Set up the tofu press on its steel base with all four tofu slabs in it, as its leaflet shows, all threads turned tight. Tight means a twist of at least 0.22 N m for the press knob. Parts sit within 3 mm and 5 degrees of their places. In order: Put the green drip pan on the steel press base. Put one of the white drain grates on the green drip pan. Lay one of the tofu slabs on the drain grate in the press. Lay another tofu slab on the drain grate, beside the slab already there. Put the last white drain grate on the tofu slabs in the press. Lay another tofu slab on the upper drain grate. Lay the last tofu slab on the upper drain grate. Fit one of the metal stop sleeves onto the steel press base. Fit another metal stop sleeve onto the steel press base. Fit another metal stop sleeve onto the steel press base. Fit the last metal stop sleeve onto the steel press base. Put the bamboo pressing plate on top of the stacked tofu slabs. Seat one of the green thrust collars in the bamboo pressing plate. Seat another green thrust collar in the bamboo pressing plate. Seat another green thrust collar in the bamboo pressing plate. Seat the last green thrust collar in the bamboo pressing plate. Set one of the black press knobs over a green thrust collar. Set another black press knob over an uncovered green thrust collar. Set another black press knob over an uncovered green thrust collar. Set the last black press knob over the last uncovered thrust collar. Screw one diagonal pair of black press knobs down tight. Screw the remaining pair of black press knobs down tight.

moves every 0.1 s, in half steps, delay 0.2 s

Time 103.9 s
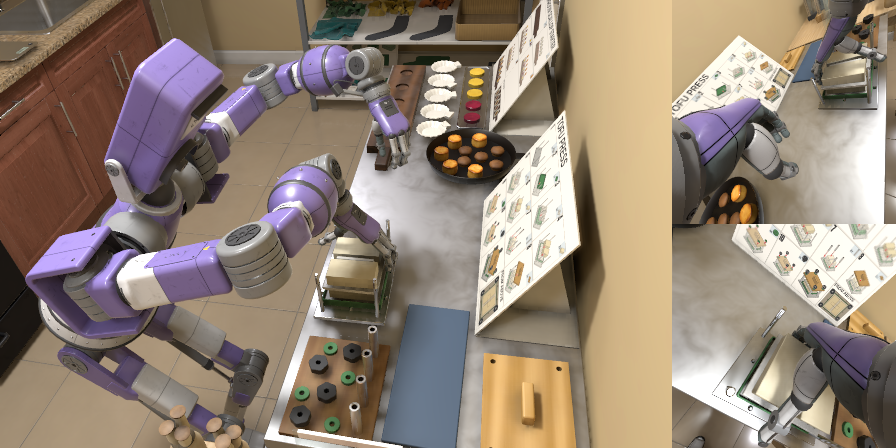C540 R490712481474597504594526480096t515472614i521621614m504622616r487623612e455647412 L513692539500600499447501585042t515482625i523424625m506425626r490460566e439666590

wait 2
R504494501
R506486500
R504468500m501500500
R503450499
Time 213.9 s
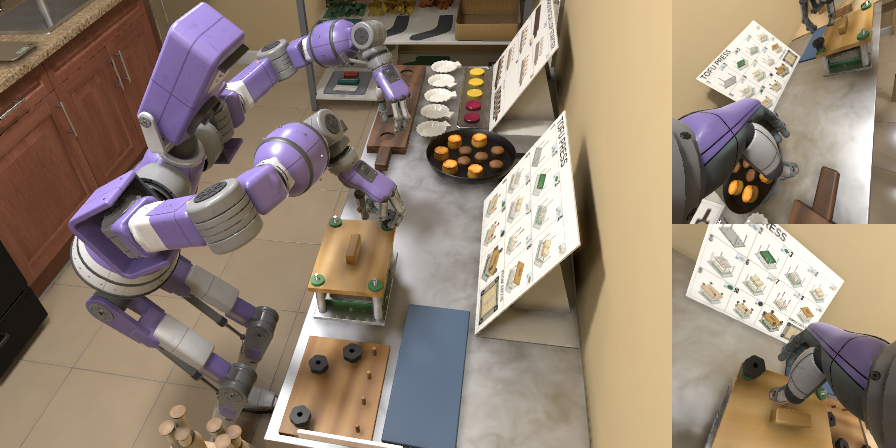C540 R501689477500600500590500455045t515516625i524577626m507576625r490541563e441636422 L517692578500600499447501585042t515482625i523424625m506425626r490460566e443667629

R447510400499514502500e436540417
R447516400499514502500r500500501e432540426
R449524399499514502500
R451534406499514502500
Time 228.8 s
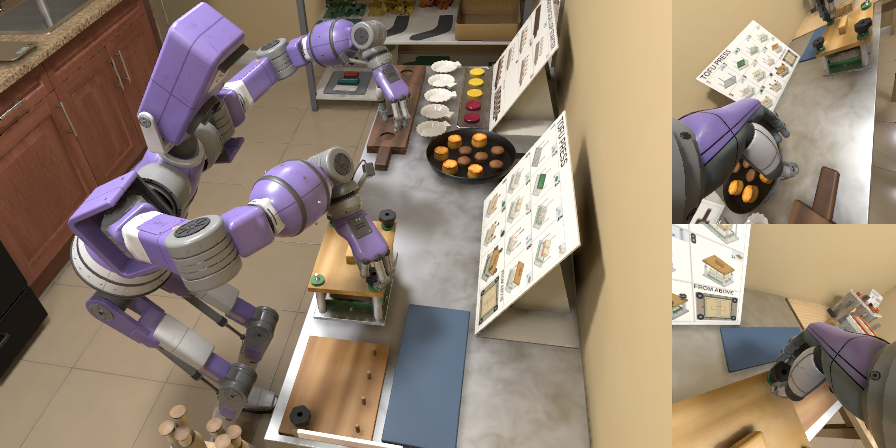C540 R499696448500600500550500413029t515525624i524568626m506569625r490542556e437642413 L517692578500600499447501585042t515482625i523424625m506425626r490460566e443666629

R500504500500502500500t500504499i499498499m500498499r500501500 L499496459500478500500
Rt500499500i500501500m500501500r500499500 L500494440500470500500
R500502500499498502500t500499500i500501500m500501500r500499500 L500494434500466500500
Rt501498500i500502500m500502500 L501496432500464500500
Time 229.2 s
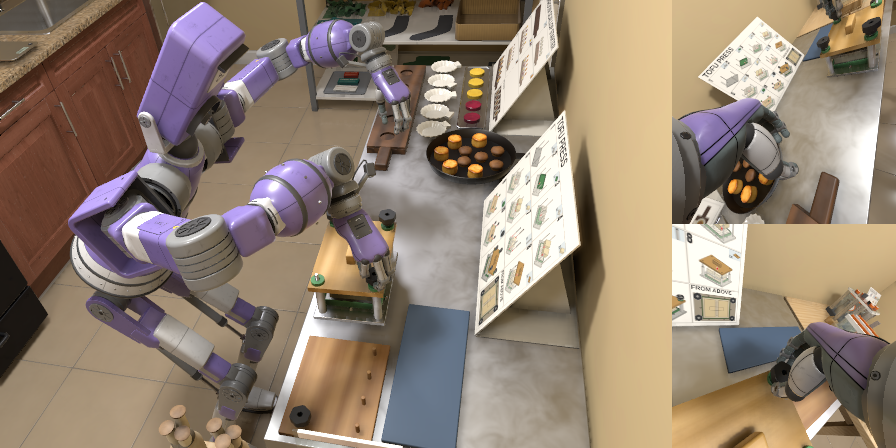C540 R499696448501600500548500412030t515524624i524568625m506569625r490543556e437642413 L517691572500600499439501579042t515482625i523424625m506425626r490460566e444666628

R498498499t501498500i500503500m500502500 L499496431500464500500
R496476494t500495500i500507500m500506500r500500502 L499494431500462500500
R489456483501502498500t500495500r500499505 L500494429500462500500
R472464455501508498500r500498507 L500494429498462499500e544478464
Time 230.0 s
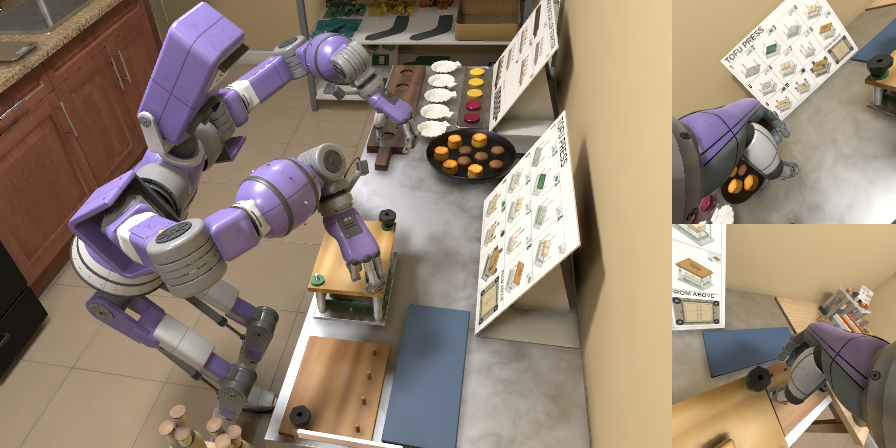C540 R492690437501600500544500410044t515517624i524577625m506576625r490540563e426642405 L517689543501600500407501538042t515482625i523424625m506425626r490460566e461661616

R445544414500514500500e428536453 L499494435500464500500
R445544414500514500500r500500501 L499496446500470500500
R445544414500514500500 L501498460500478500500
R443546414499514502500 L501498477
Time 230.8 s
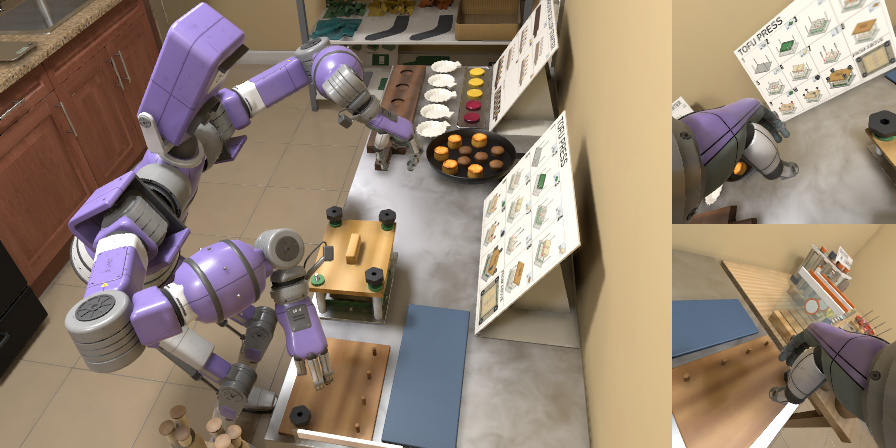C540 R470709401500600500525500403044t515517624i523576625m506576625r490540566e395660388 L517688525500600500400500505042t515482625i523424625m506425626r490460566e473655599

R478518463500506500500
R489510483
hold
R500500500
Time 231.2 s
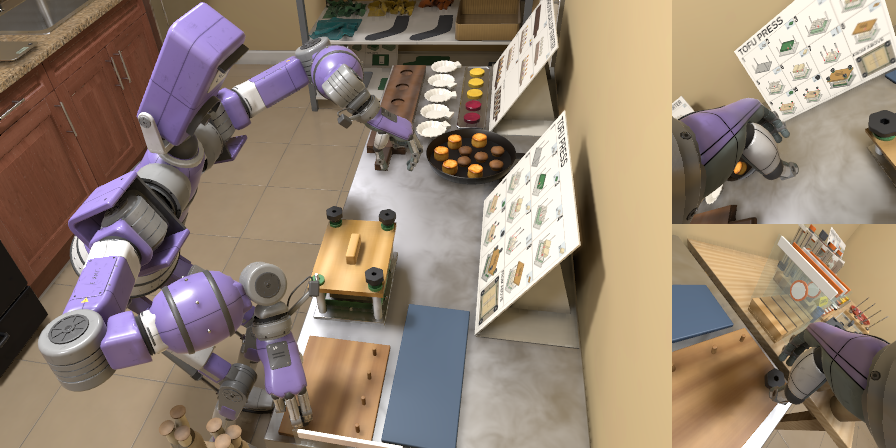C540 R463714391500600501519501402044t515517624i523576625m506576625r490540566e387664387 L516688525500600500400500505042t515482625i523424625m506425626r490460566e473655599

hold
hold
R500514500497500501500
R500528500
R498536499
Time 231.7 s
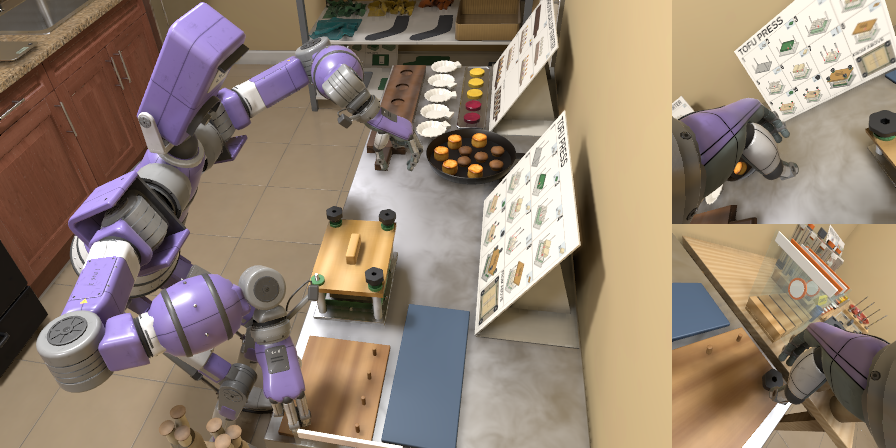C540 R463714391500600501519500402044t515517624i523576625m506576625r490540566e387664387 L517688525500600500400500505042t515482625i523424625m506425626r490460566e473655599

R498534499t500503500i500497500m500498500
R500524500t500505500i500495500m500496500
R500512500i500495500m500496500
Rt500505500i500495500m500496500
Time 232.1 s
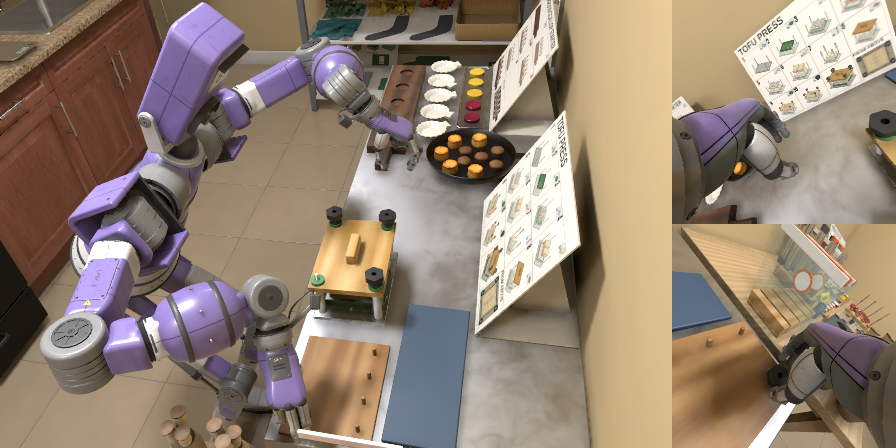C540 R463721390500600500519500402041t515519624i523575625m506575625r490540566e388666387 L517688525500600500400500505042t515482625i523424625m506425626r490460566e473655599

Rt500504500i500495500m500496500
R500500500t499504500i500495500m500496501
Rt499499500i500499500m500496501
Rm500498500
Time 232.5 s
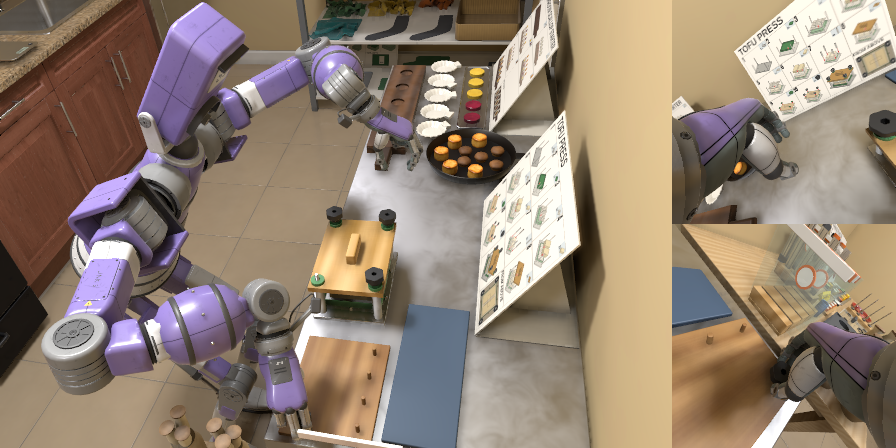C540 R463722390500600500519500402032t515523625i524570626m506570625r490540566e388666387 L517688525500600500400500505042t515482625i523424625m506425626r490460566e473655599

Rt501507499i500496499m500498499r500500499
Rt502515497i499493498m500497498r500500497
Rt501514497
Rt501512498r500500497
Rm500496499r500500497
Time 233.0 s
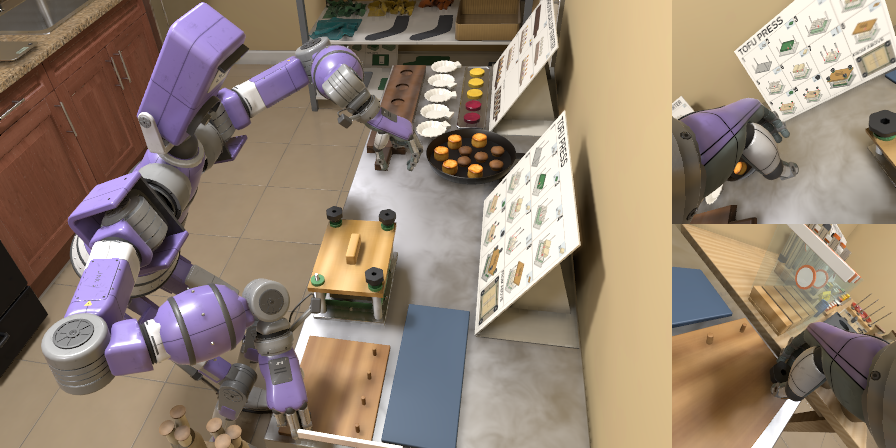C540 R463722391500600500519500402029t515524624i524569625m506569625r490540563e388666387 L517688525500600500400500505042t515482625i523424625m506425626r490460566e473655599

R501496503r500500497
R503474510500498500500t501512497m500495498r500500497
R504452523500492500500i499493498r500501497e504482501 Le500502500
R507444554500482500500e510476502
R510448583499472502500r500501498e526474504
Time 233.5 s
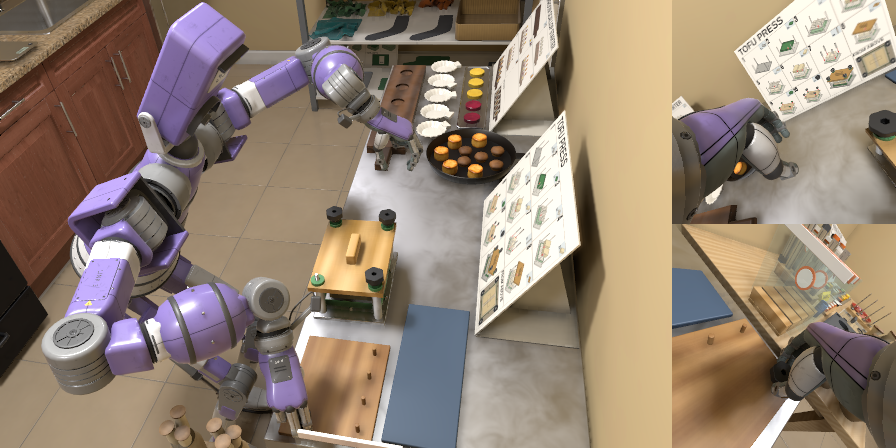C540 R463718392500600500521500402029t515524625i524569625m507569625r490540560e388664387 L517688525500600500400500505042t515482625i523424625m506425626r490460566e473656599

R512452601499468502500e536468506
R515456605500466500500t502514497i499492499m499495499r500501498e545460511
R514460606502466501500t502515496m499494498
R516460609502464501500i499491498r500501499
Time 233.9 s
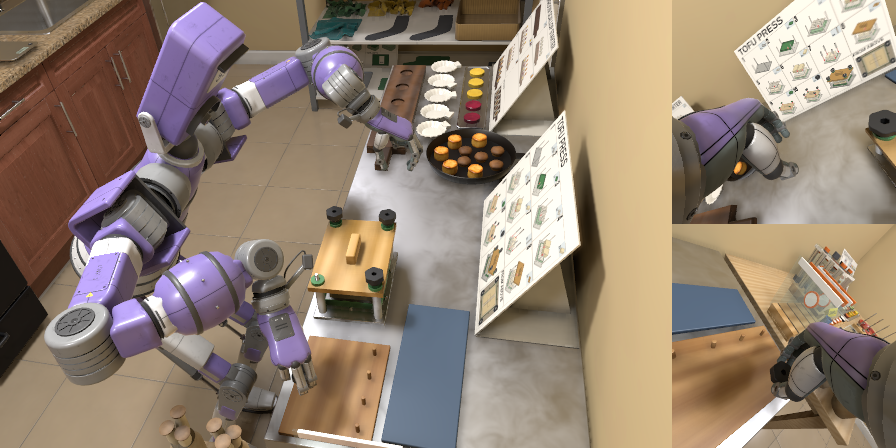C540 R465708409500600499539499408029t515524624i523568625m507569625r490541557e395658389 L517688525500600500400500505042t515482625i523424625m506425626r490460566e473656599

R514460608502464501500m500494498r500501499
R514460606502464501500
R515460605502466501500e559448536
R514462602502468501500e558448540
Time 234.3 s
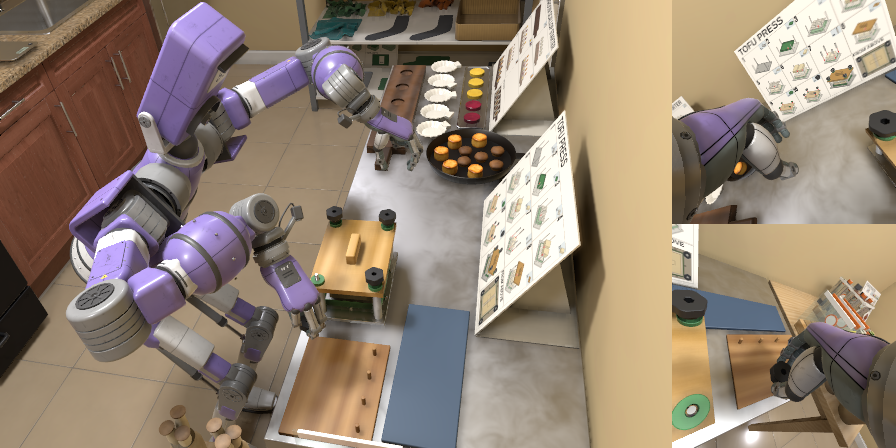C540 R468699432500600499561499421029t515524624i524568626m506568625r490543556e407649393 L517688525500600500400500505042t515482625i523424625m506425626r490460566e473656599

R511476582502474501500
R509490559502480501500
R505498532502488501500
hold
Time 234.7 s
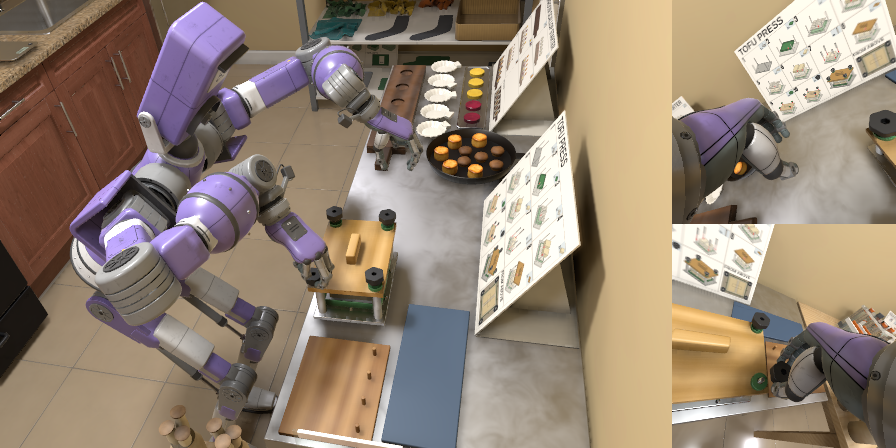C540 R471693451500600499577500436029t515524624i524568626m506568625r490543555e418641400 L517688525500600500400500505042t515482625i523424625m506425626r490460566e473656599

hold
hold
hold
hold
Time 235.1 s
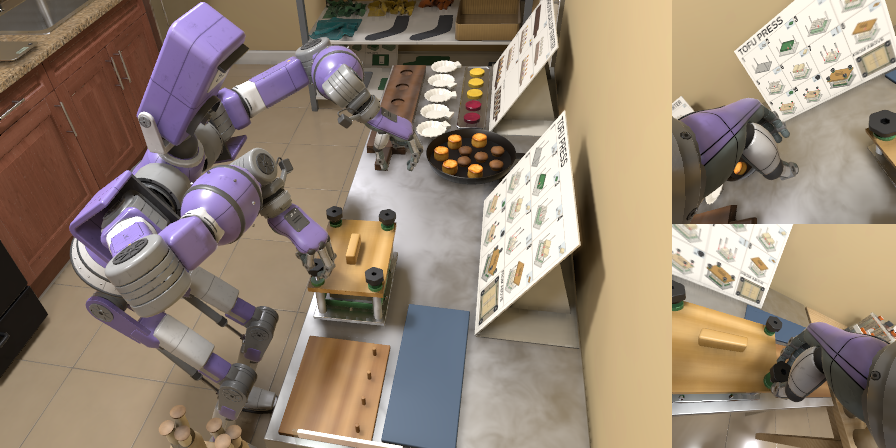C540 R471693453499600500579500439029t515524624i524568626m506568625r490543555e418640401 L516688525500600500400500505042t515482625i523424625m506425626r490460566e473656599

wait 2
R498502499501502498500
R498506499499514497500
R500508500498528499500
R502508501500536500500
R502510501500536500500
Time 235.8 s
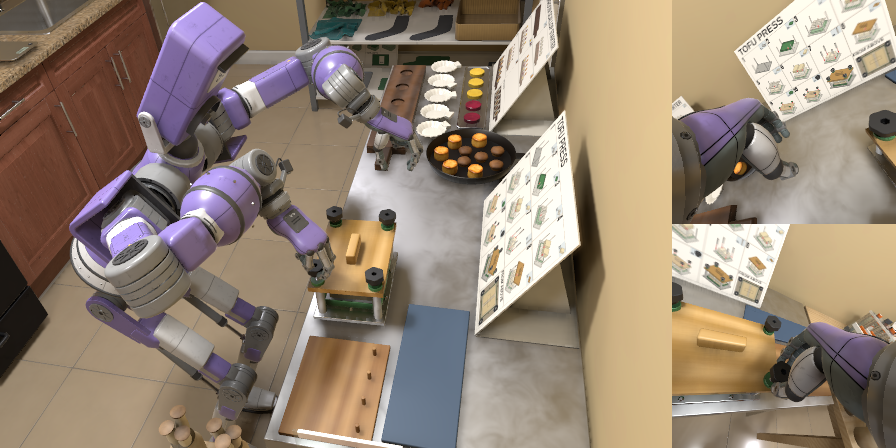C540 R471694453501600499575499434029t515524624i524568626m506568625r490543555e421640403 L516688525500600500400500505042t515482625i523424625m506425626r490460566e473656599

R500510500500536500500
R500508500500534500500
R500506500500522500500
R500502500
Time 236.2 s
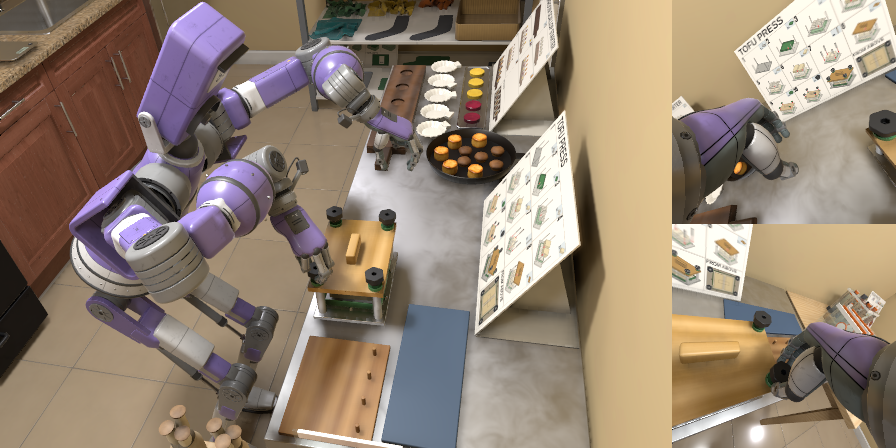C540 R471696453500600500555500416029t515524624i524568625m506568625r490543555e427639407 L516688525500600500400500505042t515482625i523424625m506425626r490460566e473656599

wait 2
Rt500508498i500496499m500497499
Rt500501500i499500500m500499500 L499500497
Rt500499500i500501500m500501500 L496500481500504500500
Rt500499500i500502500m500502500 L491502462500510500500e511492478
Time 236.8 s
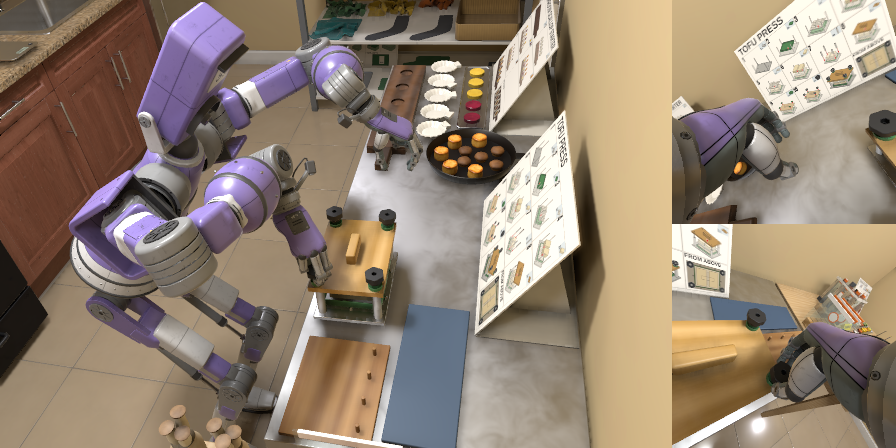C540 R471696454500600500549499413030t515523624i524568625m506568625r490543555e428638408 L517688525500600500400500505042t515482625i523424625m506425626r490460566e473656599

Rt500498500i500502500m500503500 L486502441500514500500e516486463
R500500500500494500500t500501500i500500499m500501500 L482502424500516500500
R500500500500460500500t501496500i500506500m500505500r500499502 L478504414500520500500
R500500500500424500500r500499505 L476504407500522500500
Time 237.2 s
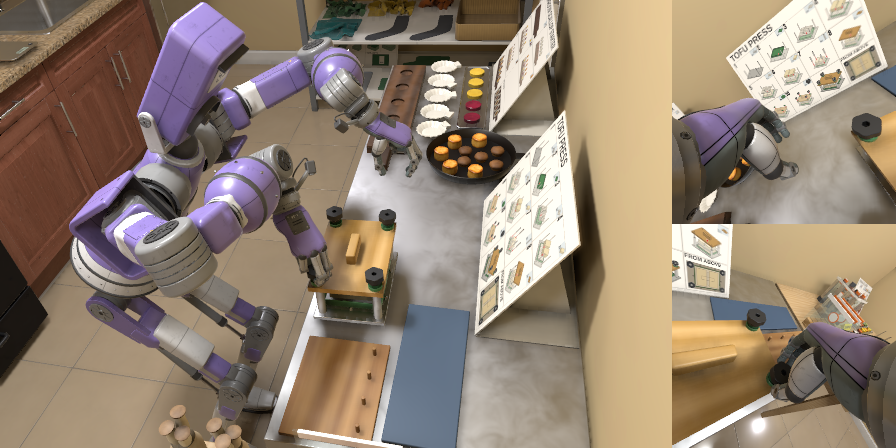C540 R471696454500600500549499413034t514521624i523570625m506571625r490543555e428638408 L514688516500600500401500512042t515482625i523424625m506425626r490460566e477654592

R499500497500406500500t500497500r500498508 L478502412500520500500
R498498499500404500500t500499500r500498506e417558438 L480502424500516500500
R500498500500404500500m500501500r500499505 L487502446498512499500
R502498501500408500500 L491502462498510499500
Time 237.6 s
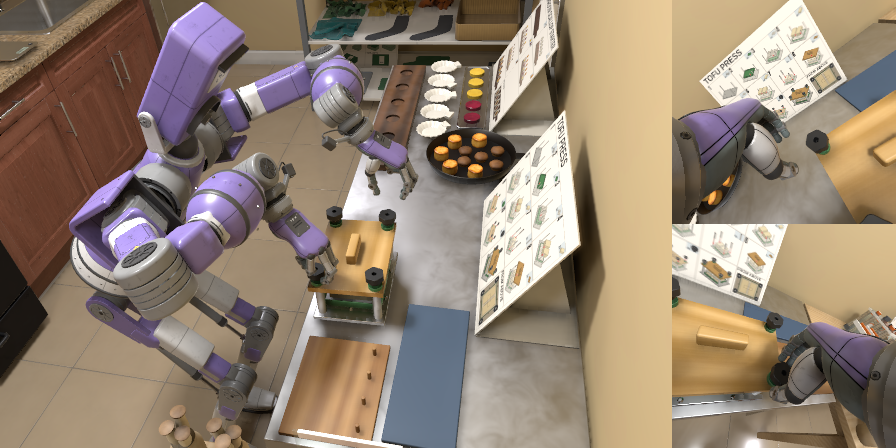C540 R471696453500600499586500450042t515518624i524576625m506575625r490541562e414647397 L510689498500600500404500526042t515482625i523424625m506425626r490460566e481653578

R501498498501440498500r500500502 L495500481e501494486
L498500493
hold
hold
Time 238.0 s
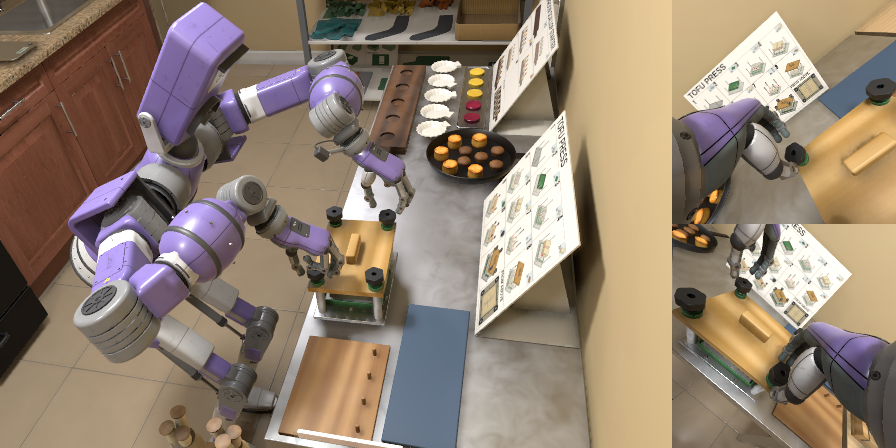C540 R471696453501600499600499499043t515518624i524576625m506576625r490540565e404654391 L508689491500600500405500532042t515482625i523424625m506425626r490460566e482653574

R500502500502492501500 L500514500
R500500500502484501500 L500528500
R500500500500488500500 L500534500
Rt500503500i500497500m500498500 L500530500t500497500i500503500m500504500
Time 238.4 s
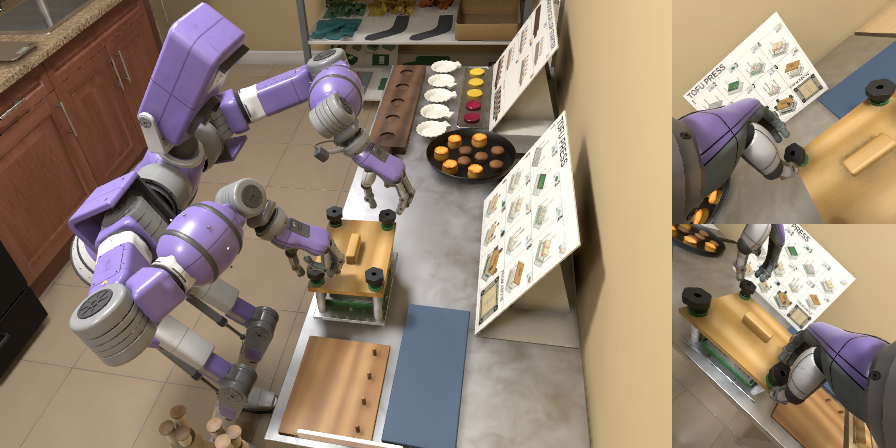C540 R471696453500600500600500504043t515518624i524576625m506576625r490540566e402655390 L508691491500600500405501532042t515482625i523424625m506425626r490460566e482654575

Rt500505500i500495500m500492500 L500518500t500494500i500505500m500506500
Rt500505500i500495500m500496500 L500506500500504500500i500505500m500506500
Rt500504500i500495500m500496500 Lt500495500i500505500m500506500
Rt500499500i500495500m500496500 Lt500498500i500502500m500502499
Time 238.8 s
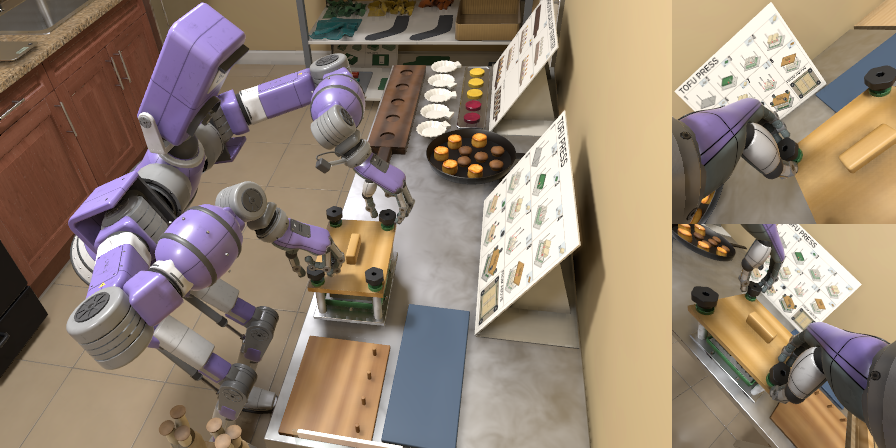C540 R471696454501600500600499507036t515521624i524572625m506571625r490540566e402655390 L508696491500600500405500532034t515478625i523428625m506429626r490460566e483657575

R500500500500504500500t500504499i500499499m500498499 Lt500493498i500503499m500504498r500500499
R500500500500508500500t501510498i500497499m500497499r500500498 L500500500500504500500t501486496i499506498m500507497r500500497
R500500500500514500500t501516496i499495498m500495498r500500497 L500500500500512500500t501481495i499508498m500509497
R502500501500526500500i499494499m500494498 L500500500500518500500m500509497r500500497
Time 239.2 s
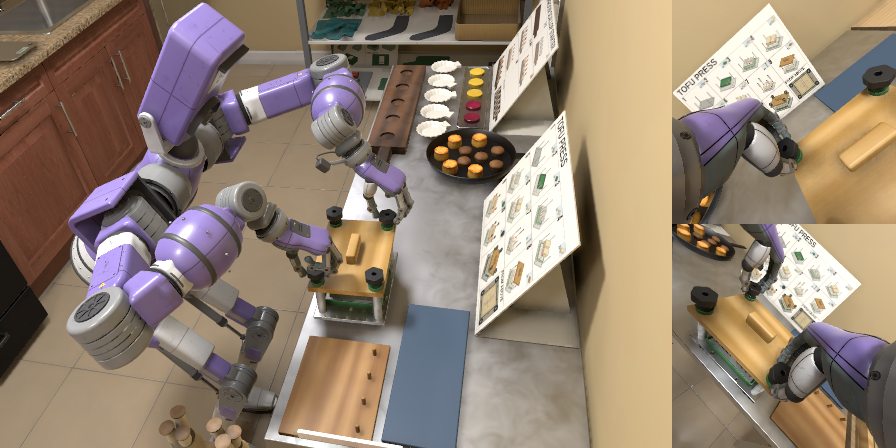C540 R471696453501600500600500505031t515522624i524569625m506569625r490540566e403655391 L508696491500600500406500534030t515476624i524430625m506431625r490460565e483657575

R502500501499560502500t502512498r500500497 L500500500500516500500i499509498m500510497r500500497
R502500501499594502500t502513497i499493499m500494498r500500497e585448541 L500500500500518500500r500500497
R502500501500612500500t502515496i499492498m500493498 L500500500499550502500r500500497
R502500501498616499500t503518496m500492498r500500497 L500500500499588502500e492522544
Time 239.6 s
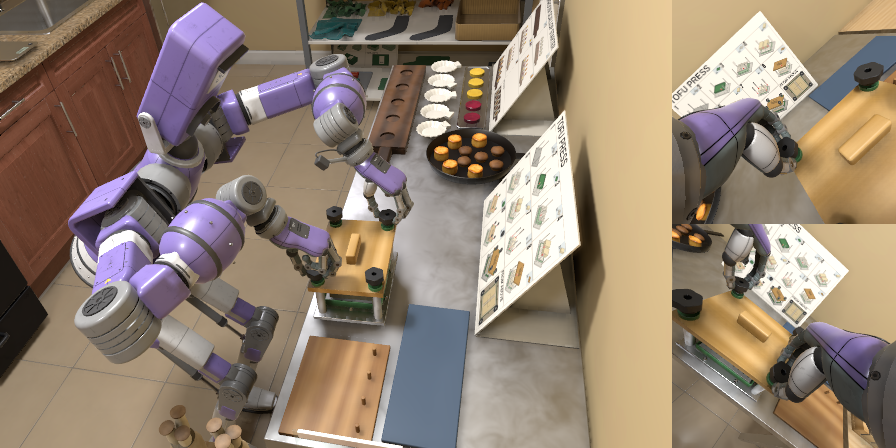C540 R471696453500600500597500475029t515524624i524569625m506568624r490540562e412650395 L508696491501600500410501544028t515475624i523431625m506432625r490460561e482658578

R502500501498614499500e593454575 L500500500500608500500r500499497
R500500500498610499500r500501497e570446574 L498500499500610500500
R501500498498610499500e552440576 L498500499500610500500
R503500499497612501500e542452568 L498500499499610502500m500509497r500499499
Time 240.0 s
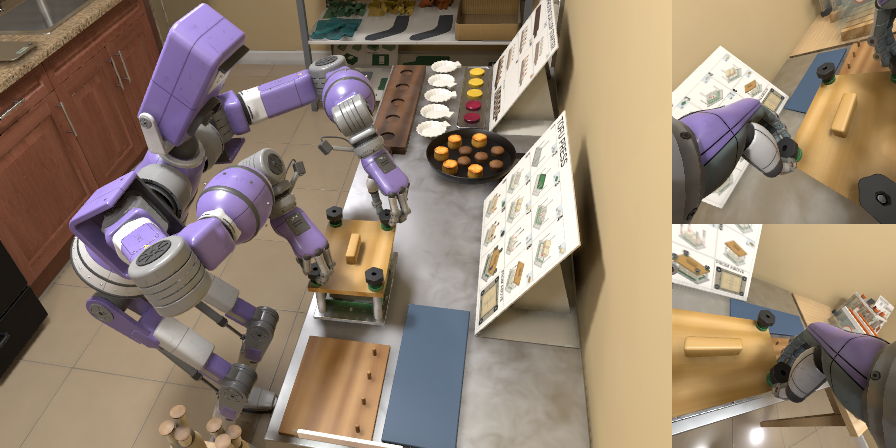C540 R471696454500600500549500413029t514524624i523568625m506568625r490540558e430640409 L508696491500600501451500587028t515475624i523431625m506432625r490459558e481663584

R503500499500612500500r500501499 L498500499500612500500
R503500499500614500500 L498500499500614500500
R501500498500618500500e525508523 L497500501500618500500t502484496i499508499r499499499
R501500498500616500500t505518495r500501499 L497500501500616500500
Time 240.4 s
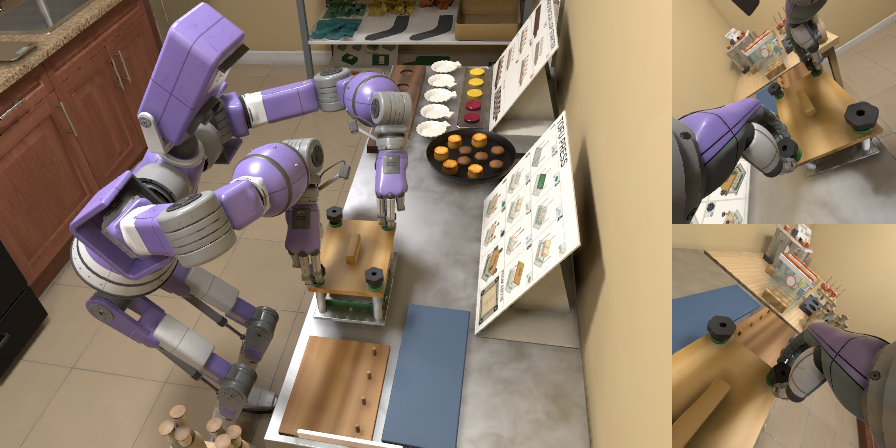C540 R471696454501600500472500404029t513524624i523568625m506568625r490542556e438635419 L509696491500600500528500596028t515475624i523431625m506431626r490458557e484668572

R501500498500614500500e506504502 L497500501503614499500e499468375
R503500499500612500500t505515497i499494499m499493498 L497502501503612499500t502487497i500506498m500507497e485448374
R503500499500580500500t502506499i500497499m500497499 L497500501503578499500t501494499i500502499m500503499
R501500498500540500500t499499500i500499500m501500500r500499501 L499498502503538499500t500499500i500499500m500499500e488474454
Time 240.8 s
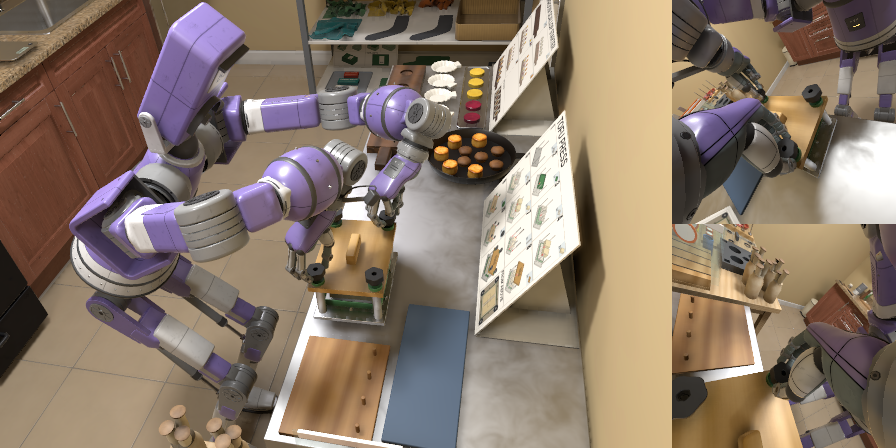C540 R471696454500600500411500455029t514524624i523568625m506568625r490543555e439635420 L508696491500600499590501544028t515475624i523431625m506432625r489457556e484663548

R501500498500514500500t499498500i500501500m501501500 L499500504503512499500t499500500i500498501m500497501
R500500500500502500500t500498500i500502500m500501500 L499500502i500497500m500497500
R500500500500466500500t501498500i500502500m500502500e499500502 L500502500503466499500t500501499i500497500m500497500e507494542
R500500500500422500500t501496500i500504500m500505500 L502500501503422499500t500503500i500495500m500495500r500500501
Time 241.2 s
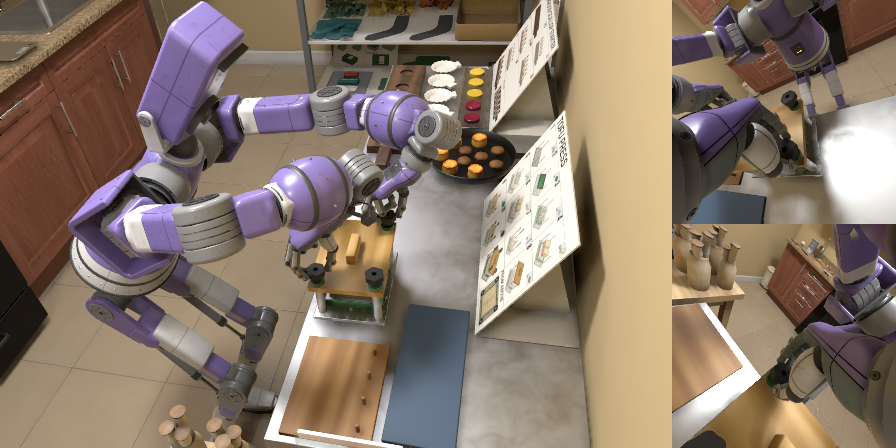C540 R471696453500600499402500482032t512522624i524569625m507570625r490542556e439636419 L508696491499600499598501519033t514478625i523430626m506431626r489457556e483660542

R501500503500394500500t501496500i500504500m500505500r500499504e504492512 L500500504502392501500t500504500i500495500m500495500r501502505
R501500503500386500500t501497500i500504500r500499505 L500498504500386500500t501503500i500497500r501503506
R500498500500386500500t501499500r500499506 L499498502498384499500r501502507e490490625
R498500499500388500500t501500500r500499506 L500498500498384499500r500500505
